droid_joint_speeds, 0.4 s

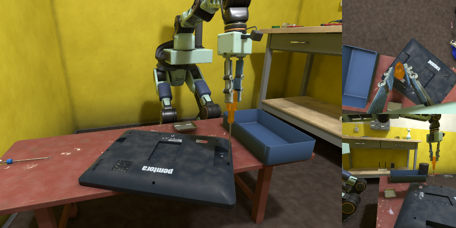R joints 1 77 -25 22 25 74 143, 777 -75 262, 15 -2 -99, 44 -90 8, 32. Torso joints 123. Camera 1342 -416 443, -91 22 -36, 24 97 -1

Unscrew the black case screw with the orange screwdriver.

[-0.06, -0.21, 0.17, 0.45, -0.17, -0.25, -1.49, 1.00, 0.000]
